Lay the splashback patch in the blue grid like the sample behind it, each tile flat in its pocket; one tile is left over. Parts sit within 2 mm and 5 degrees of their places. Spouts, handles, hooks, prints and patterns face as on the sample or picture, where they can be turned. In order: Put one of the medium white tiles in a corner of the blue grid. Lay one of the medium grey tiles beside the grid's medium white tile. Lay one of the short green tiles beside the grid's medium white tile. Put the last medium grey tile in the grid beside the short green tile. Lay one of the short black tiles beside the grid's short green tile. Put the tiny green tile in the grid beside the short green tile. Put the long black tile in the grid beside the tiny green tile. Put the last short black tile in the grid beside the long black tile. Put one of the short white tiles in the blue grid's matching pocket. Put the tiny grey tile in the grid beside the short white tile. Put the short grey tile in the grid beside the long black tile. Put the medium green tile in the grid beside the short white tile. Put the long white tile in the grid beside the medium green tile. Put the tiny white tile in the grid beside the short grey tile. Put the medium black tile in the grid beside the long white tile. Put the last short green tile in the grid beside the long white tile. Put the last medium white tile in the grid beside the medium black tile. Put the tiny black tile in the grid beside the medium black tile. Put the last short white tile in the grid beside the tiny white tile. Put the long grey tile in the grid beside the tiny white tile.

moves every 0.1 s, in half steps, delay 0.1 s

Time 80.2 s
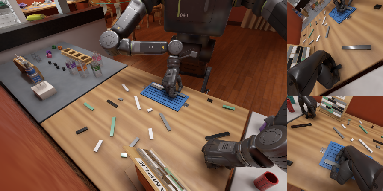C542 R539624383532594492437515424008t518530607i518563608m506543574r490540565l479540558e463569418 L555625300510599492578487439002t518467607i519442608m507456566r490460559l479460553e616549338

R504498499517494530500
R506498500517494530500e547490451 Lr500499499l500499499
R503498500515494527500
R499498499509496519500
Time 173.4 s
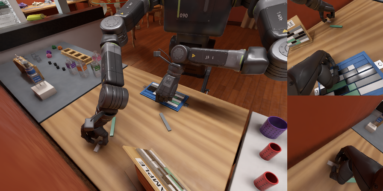C542 R452622318505596472405513528009t518530607i518564608m506544574r490540566l479539560e471550400 L518620374499597526557480580003t518467606i518442608m507455565r490459558l478459553e600557341

hold
R501504501 L501506501
R501512504 L501514504
R501516504 L503514503
R500512503 L503508503
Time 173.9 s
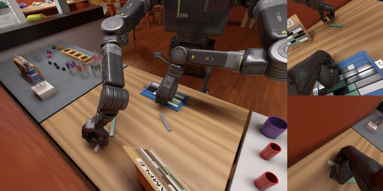C542 R452624318505596472405513528009t518530607i518564608m506544574r490540566l479539560e472551400 L518623374499597526557480580003t518467606i518442608m507455565r490459558l478459553e600558342

R501508501 L500504503e496498498
R501504501 L498500504500500503500e497498500
L499498501505500509500e517502498
R501498501 L501498499512500516500
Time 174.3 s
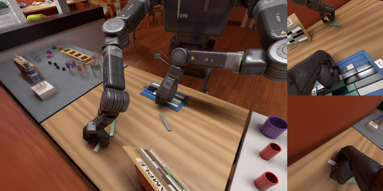C542 R452626318505596472405513528009t518530607i518564608m506544574r490540566l479539560e473552400 L517623374496596527557480580003t517467606i518442608m507455565r490459558l478459553e601558342

L501500499511500515500
L501500499
hold
L501498501
